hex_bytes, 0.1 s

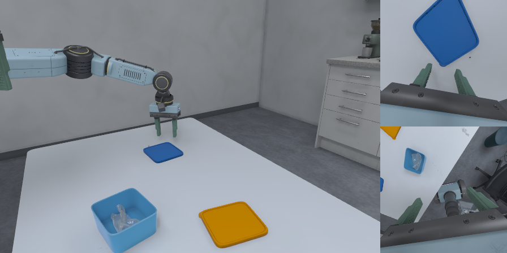R -314 68 332, 0 100 0, -28 0 -96, 110. L -103 377 911, 1 100 -1, -97 1 26, 56. Camera 425, -1 36 93, 100 3 0

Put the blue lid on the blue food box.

8008008008008008000007FB7FB8768038027CE7DB
